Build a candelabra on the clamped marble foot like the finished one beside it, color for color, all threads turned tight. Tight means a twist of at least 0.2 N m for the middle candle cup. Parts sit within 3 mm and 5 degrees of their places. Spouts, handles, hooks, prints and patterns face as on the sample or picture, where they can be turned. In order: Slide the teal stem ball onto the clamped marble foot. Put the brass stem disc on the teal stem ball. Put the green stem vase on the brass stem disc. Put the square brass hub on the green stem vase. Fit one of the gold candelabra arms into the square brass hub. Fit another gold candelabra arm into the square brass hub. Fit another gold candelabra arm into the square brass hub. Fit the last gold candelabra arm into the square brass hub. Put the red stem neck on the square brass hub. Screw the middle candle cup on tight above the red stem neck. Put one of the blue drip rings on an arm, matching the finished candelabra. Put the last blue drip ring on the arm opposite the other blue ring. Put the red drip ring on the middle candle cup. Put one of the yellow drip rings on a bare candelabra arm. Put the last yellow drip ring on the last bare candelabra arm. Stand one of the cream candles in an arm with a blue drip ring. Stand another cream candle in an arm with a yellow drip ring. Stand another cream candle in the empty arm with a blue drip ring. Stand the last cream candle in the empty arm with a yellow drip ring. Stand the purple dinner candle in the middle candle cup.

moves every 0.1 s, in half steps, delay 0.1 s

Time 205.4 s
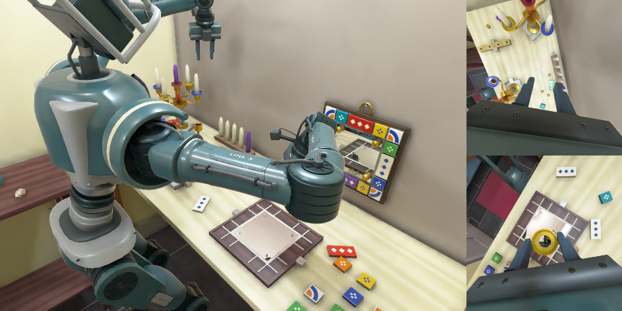C532 R530633423458591504511501599051e536577348 L478579547494598521597500524039e407543533

R433464598501522501500
R433468598501522501500
R430470601501520501500
R432472600500520500500
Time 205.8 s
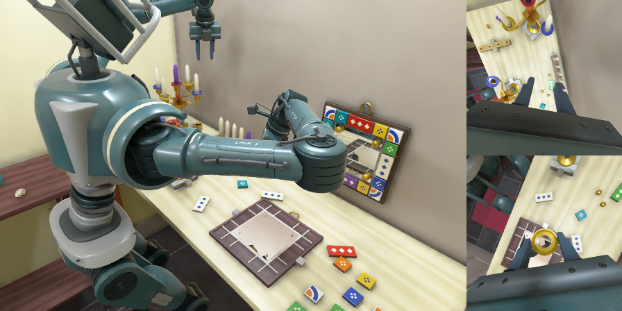C532 R515626445459590510526501596051e541573364 L478579547494598522597500524039e407543533

R433472601500522500500e511476591
R433474601501522501500e504474595
R432478603501520501500e497472599
R433482601500520500500
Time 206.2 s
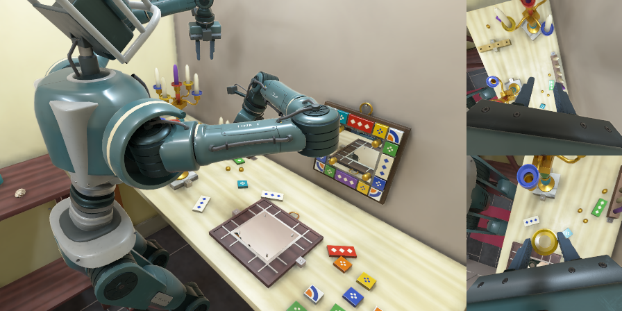C532 R500620467460590516541502591051e542567385 L478579547494597522597500524039e407543533

R433482601501520499500
R432484603501520499500
R432488603501516501500
R432492603501512501500e454484603
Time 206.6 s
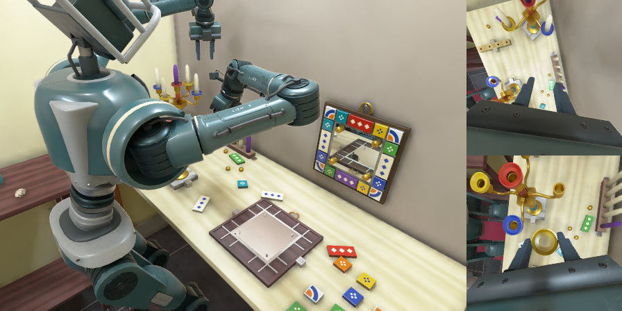C532 R485617489463590521553502585051e536563408 L478579547494597522597500524039e407543533

R435498600501508499500
R442506587
R451516573
R470524547
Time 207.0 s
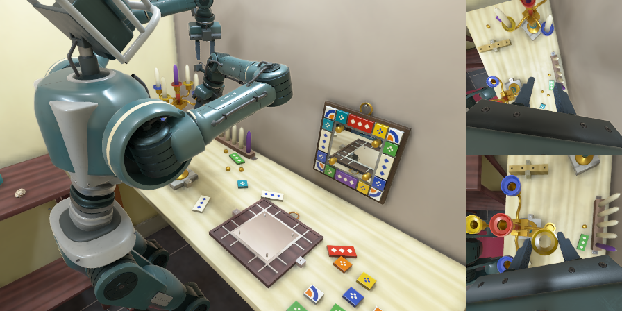C532 R471618508464591522555502583051e524563428 L478579547494598522597500524039e407543533

R488526522
R498520507
R501512501
hold
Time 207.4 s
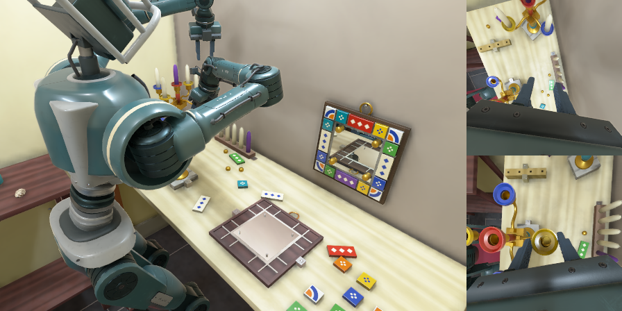C532 R469622511464591523556501583051e523565431 L478579547494598522597500524039e407543533

hold
hold
R501514499
R503526497501500501500
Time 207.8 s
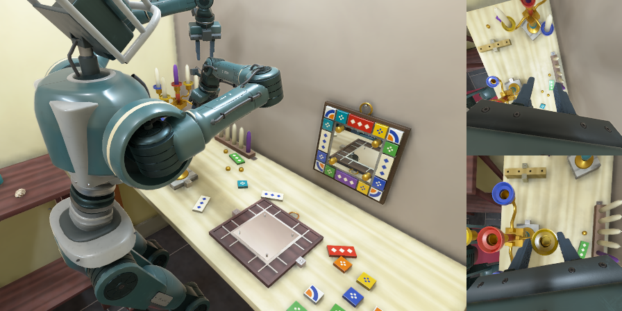C532 R470624511464591523556501583051e523566431 L478579547494598521597500524039e407543533

R504526499
R503518500
R500510500
R499504499
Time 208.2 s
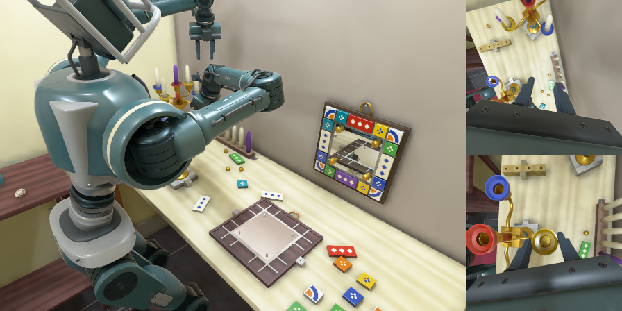C532 R470627510464590523556501583051e524568431 L478579547494598521597500524039e407543533

hold
hold
R500502500
R499500499500500500510
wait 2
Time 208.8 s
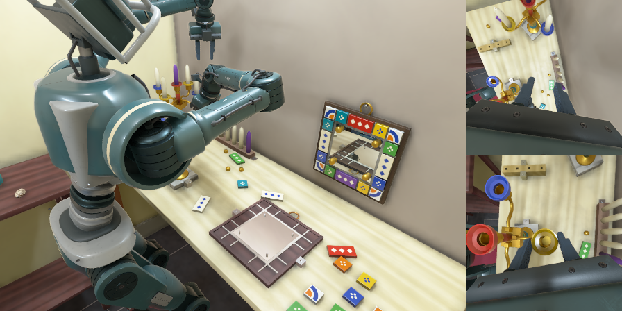C532 R470628510463590523556501583060e524568430 L478579547494598521597500524039e407543533

hold
R503496500 L501502501
R506486497 L504512507500502500500
R512476492 L509528516501504501500
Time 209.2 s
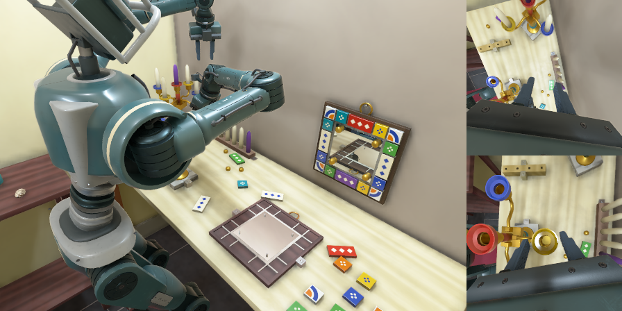C532 R470626510464590523556501583061e524568430 L478580547495597522597500523039e408543533

R526468475 L517554530501508501500
R544464456 L527578543503516500497
R564472434e543480426 L529596552506522500500e514540515
R576486418 L531606553506524500500e515544513
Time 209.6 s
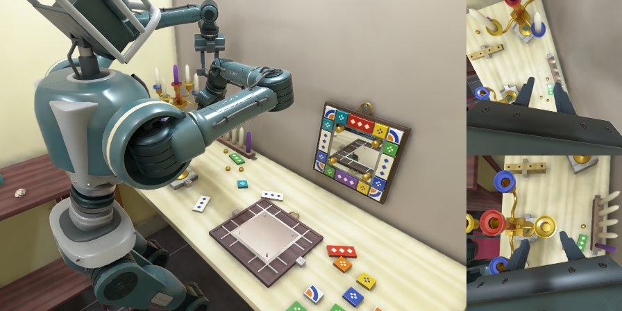C532 R480620501464590524556501583061e531564419 L483596556496597524599501512036e410551536

R582494409 L530612549506524500500e517552515
R585500407 L527618546507524499497e514554515
R584504408 L526618542507524499500e515554510
R582508406 L522618535506524500500e515556508
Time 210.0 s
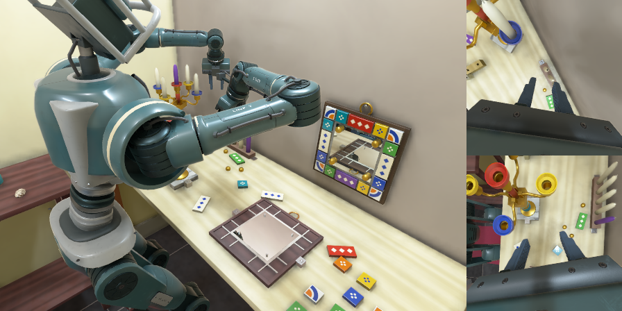C532 R498619481464590524556500583061e540565396 L488621566500596528600501494033e414562539

R585510404 L516616526504518499500e514554506
R582510406 L511604514504512499500e511548503
R584510405 L505582509e508538500
R582508409 L503552503
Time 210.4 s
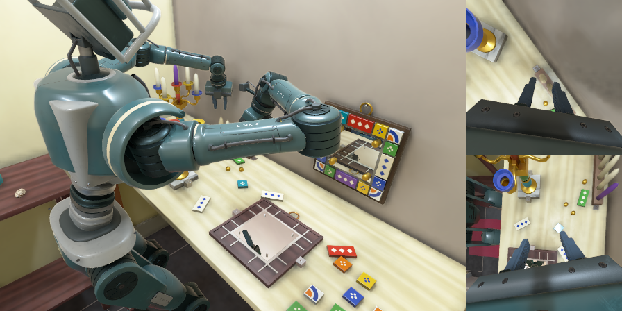C532 R516621461464590524556500583061e542569372 L491643570503595531599502484033e417573539

R576508415 L500530500
R567506426 L500514500
R550502448 L500506500
R529500470
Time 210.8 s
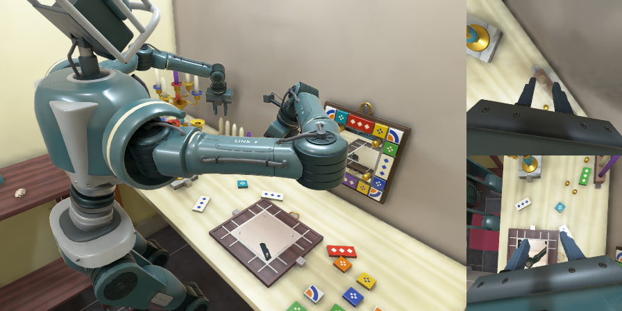C532 R531622445463590524556500583061e539572357 L491648570504595531599501484033e418575539

R512500486 L500500500
hold
hold
hold
L500514500499500499496
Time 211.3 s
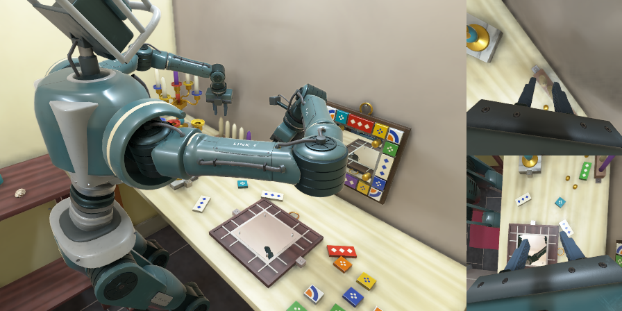C532 R532622443464590524556500583061e538573356 L491648570504595531599501484033e418575539

L501532501
L501554501
L501564499
L500554500
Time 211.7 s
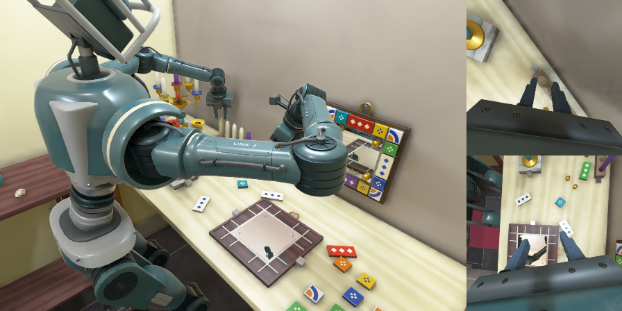C532 R532622443464590524556501583061e538573356 L491656570504595530599501484029e419581539

L500532500
L499516499
hold
L500500500
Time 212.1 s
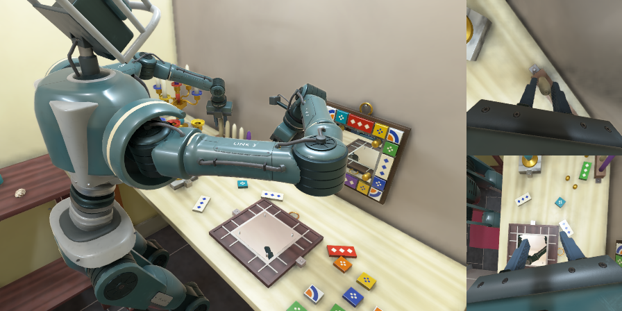C532 R532622443464590524556501583061e538573356 L491663570504595530599501484029e420583538

L500500500501500499483
hold
hold
hold
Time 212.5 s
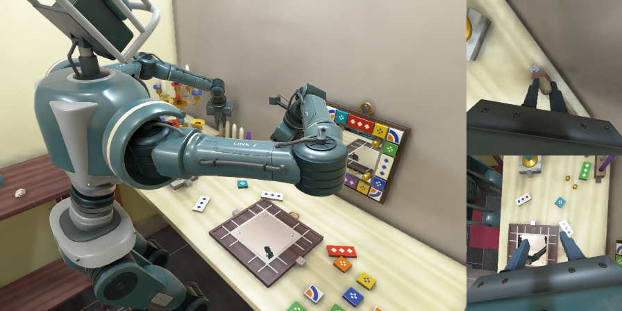C532 R532622443464590524556501583061e538573356 L491663570505595531599500484019e420583539

hold
hold
L501484501
L501468501e497476503
L500450500
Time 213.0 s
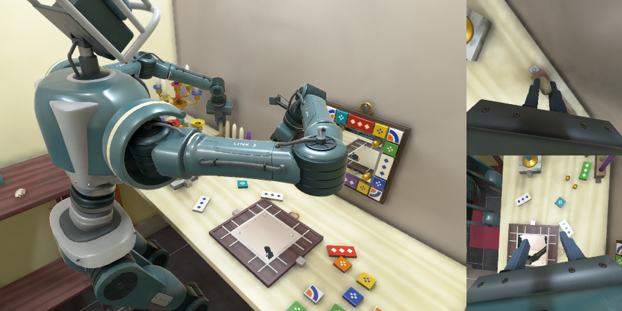C532 R532622443464590524556501583061e538573356 L491659570505595531599500484018e419581539

R501500499 L500434497
L498410489500496500500
L494394476499492501500
L489386459500484500500e484434498
